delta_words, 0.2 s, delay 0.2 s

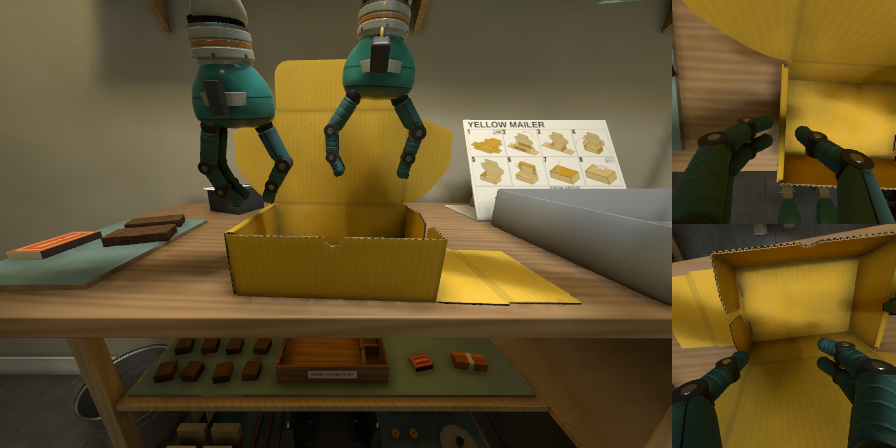R 50 16 339, -3 99 11, -99 -5 10, 76, tips 0 -48 146, 12 45 147, -12 45 147. L -116 51 315, 1 97 25, 100 1 -6, 24, tips 0 21 145, 12 -20 147, -12 -20 147. Base. Head 0 17. Camera 168, 0 30 96, 100 0 0

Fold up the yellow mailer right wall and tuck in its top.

R right 103 up 28 near 23 tipnear 8 cw 23 tipleft 13 close 7t500503500i500497500m500496500 L right 1 down 39 tipnear 6 close 7t500495500i500506500m500505500 B500500500
